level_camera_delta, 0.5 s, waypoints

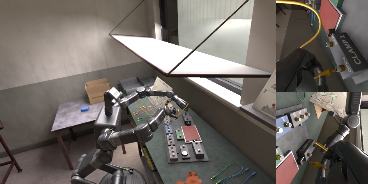R 223 836 1209, 73 68 7, -10 0 100, 0, tips 18 35 106, 18 56 109, 6 45 63, -10 43 56, -22 42 50. L 361 911 1411, 72 68 10, -13 0 99, 0, tips 17 -35 106, 18 -56 108, 7 -45 63, -10 -42 56, -22 -42 51. Base. Camera 1025, -6 42 90, 99 13 0

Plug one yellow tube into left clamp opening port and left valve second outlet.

R500500500500500500501t502521486i505480485m500500500r500500500l500500500 L497509500500500500499t503478486i505520485m500500500r500500500l500500500 B500500500
